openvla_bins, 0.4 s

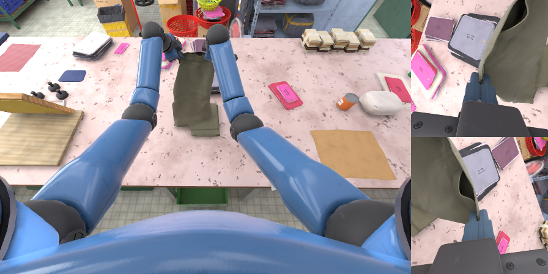R 27 -375 776, -6 -20 98, 31 -93 -17, 3. L -120 -388 807, 29 -11 95, 21 98 5, 5. Base. Head 0 60. Camera 990, 0 -50 -87

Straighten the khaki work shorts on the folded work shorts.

127 135 122 128 136 139 0 129 129 126 128 135 138 1 128 128 128 128 128
